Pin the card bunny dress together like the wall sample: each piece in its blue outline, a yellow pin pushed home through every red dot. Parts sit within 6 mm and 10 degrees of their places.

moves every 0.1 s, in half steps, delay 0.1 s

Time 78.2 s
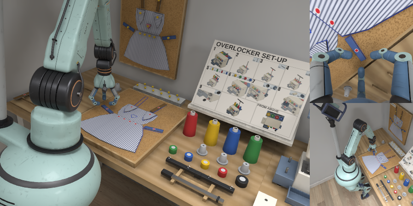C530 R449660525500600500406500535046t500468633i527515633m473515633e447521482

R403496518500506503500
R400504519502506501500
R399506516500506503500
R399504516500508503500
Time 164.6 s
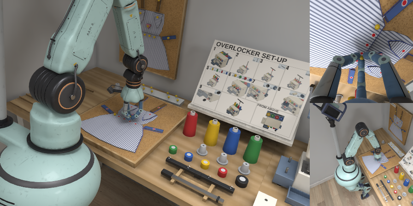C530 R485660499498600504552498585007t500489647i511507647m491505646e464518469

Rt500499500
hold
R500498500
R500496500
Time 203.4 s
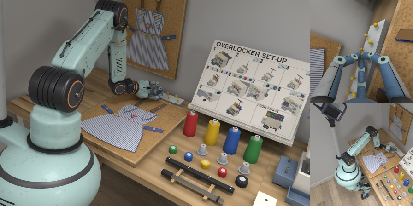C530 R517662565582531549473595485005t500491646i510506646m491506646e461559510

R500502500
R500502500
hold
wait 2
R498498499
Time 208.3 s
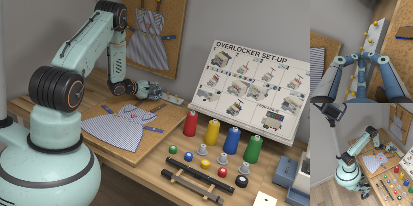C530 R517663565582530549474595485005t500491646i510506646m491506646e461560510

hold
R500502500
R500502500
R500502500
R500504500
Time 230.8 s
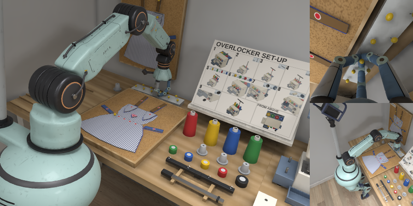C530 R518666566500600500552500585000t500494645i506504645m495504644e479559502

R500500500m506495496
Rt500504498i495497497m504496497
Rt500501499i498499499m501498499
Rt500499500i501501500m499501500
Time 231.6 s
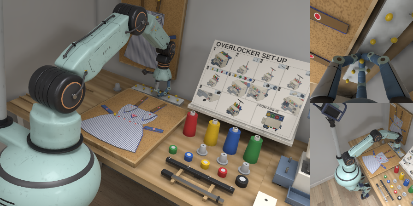C530 R518666566500600500552500585005t500490645i509506645m492506644e479559502

Rm494502502
Rt500497501i503501501m497501501
R500498500
R500494500m498500501
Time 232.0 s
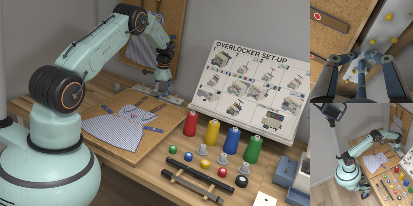C530 R518665566500600500552500585019t500483646i515509646m486509646e479559502

R501490498
R500488497
hold
R500498500
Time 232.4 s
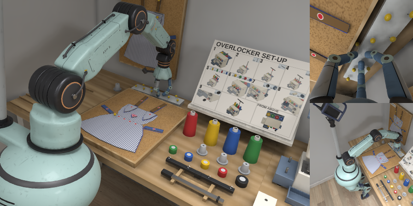C530 R518663566500600500552500585020t500482646i516509646m484509647e479558501

hold
hold
hold
R504482498
R511468496
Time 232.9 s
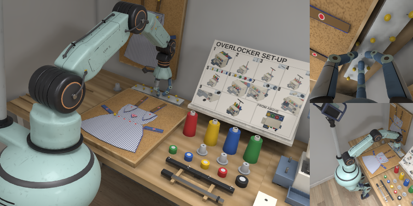C530 R518663566500600500552500585020t500482646i516509646m484509647e479557501

R528472484
R544486476
R547494475
R537498481
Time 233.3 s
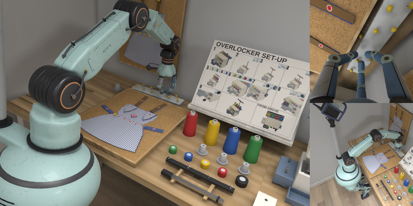C530 R525658562500600500552500585020t500482646i516509646m484509647e482556498

R520498487
hold
hold
hold
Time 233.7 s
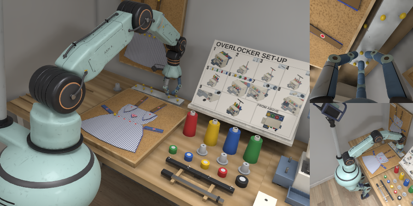C530 R529657560500600500552500585020t500482646i516509646m484509647e483556497

R500514500
R500526500
R500528500500498500500
R500524500
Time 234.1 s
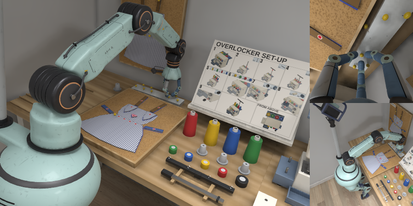C530 R529662560500600500552500586020t500482646i516509646m484509647e484558498

hold
hold
R500500500
Rt500505500i496498500m505498500
hold
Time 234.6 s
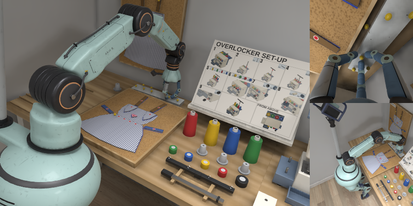C530 R529664560500600500551500586020t500482646i516509646m484509647e484559498

Rt500505500i496498500m505497500
Rt500505500i496498500m505497500
Rt500505500i496498500m505497500
Rt500505500i496497500m505497500
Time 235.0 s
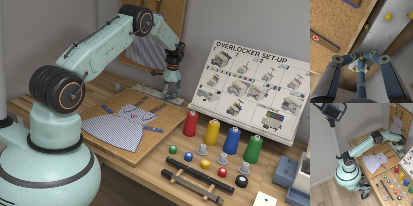C530 R529663560500600500551500586009t500489647i511507647m489506647e484559498

Rt500502499i496498498m505497497
Rt500508495i488493492m513493491
Rt500514491i481489486m520489485
Rt500517490i479488485m522488484
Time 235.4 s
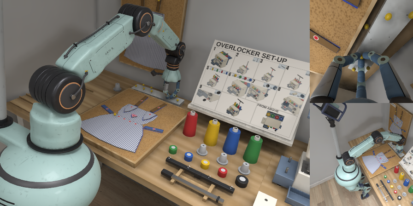C530 R529664560500600500551500586005t500490646i510505646m491505647e484559498

Rt500516491i480489486
Rt500510495i486493492m515492491
hold
Rt500510494
Ri485493491
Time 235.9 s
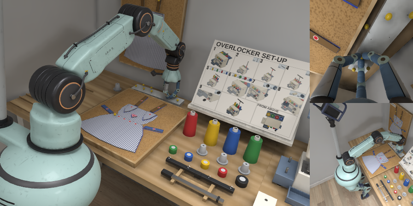C530 R529664560500600500551500586004t500491646i510505646m491505646e484559498

hold
hold
R500498500
R500496500
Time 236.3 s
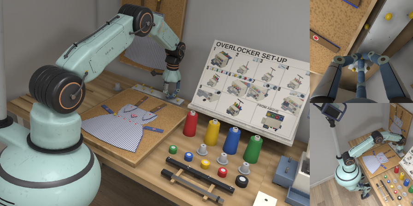C530 R529663560500600500551500586004t500491646i510505646m491505646e484559498

R500494500
hold
R500498500
hold
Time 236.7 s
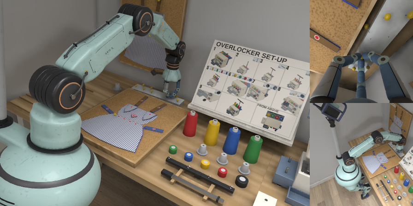C530 R529663560500600500551500586004t500491646i510505646m491505646e484559498

hold
R500502500
R500506500
R500506500
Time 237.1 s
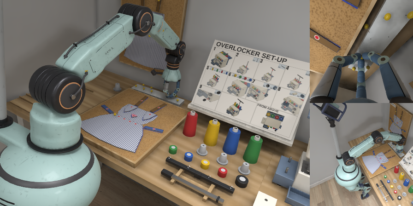C530 R529663560500600500551500586004t500491646i510505646m491505646e484559498

R498506499
R498506499
R500506500t500510495m516493490
Rt500512494i483492490m518492489
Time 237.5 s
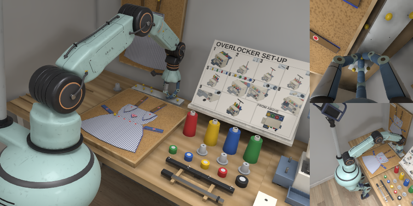C530 R529664560500600500551500586004t500491646i510505646m491505646e484559498

Rt500513493i481490488m520491487
Rt500515492i479489486m522489485
hold
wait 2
R500508500
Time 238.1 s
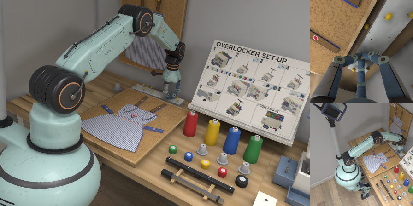C530 R529664560500600500551500586004t500492646i510505646m491505646e484559498

hold
hold
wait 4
R498510499
hold
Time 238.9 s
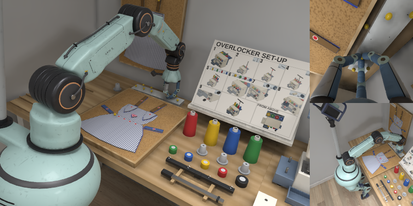C530 R529664560500600500551500586004t500492646i510505646m491505646e484559498

hold
R500508500499500502500
hold
hold
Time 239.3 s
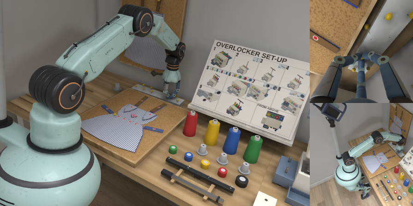C530 R529664560500600500551500586004t500492646i510505646m491505646e484559498

R500510500
Rt500514492i478490485m522490485
hold
hold
R498510499
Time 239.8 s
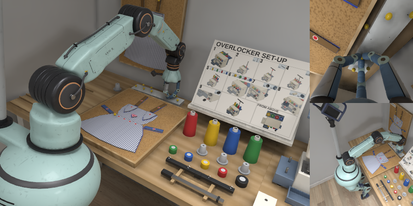C530 R529664560500600500551500586004t500492646i509506646m491505646e484560498

hold
hold
R500512500
R500514500
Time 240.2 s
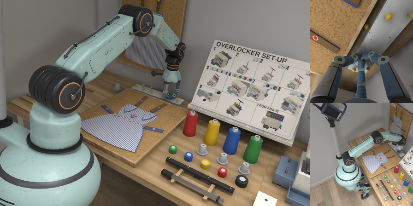C530 R529664560500600500551500586004t500492645i509506646m491505646e484560498

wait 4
R498516499
hold
hold
hold
R500510500
R500506500
R500502500
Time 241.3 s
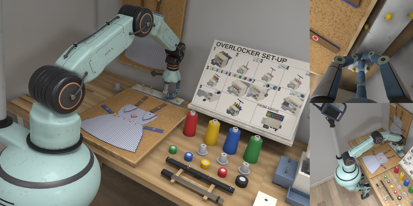C530 R529664560500600500551500586004t500492645i509506646m491505646e484560498

R500498500
R500496500
R500492500t500511494i481492488m520492488
Rt500508495i484493490m517494490
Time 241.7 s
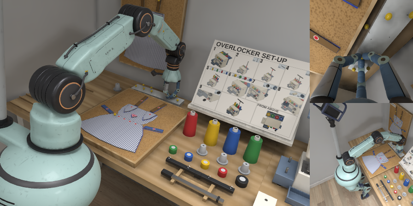C530 R529663560500600500551500586003t500492645i509506646m491505646e484559498

R500498500
Rm517493490
hold
hold
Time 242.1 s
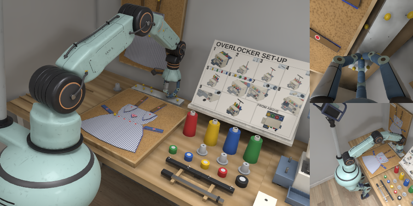C530 R529662560500600500551500586004t500491645i509506646m491505646e484559498

R500490500
R500482500
R500476500
R500476500
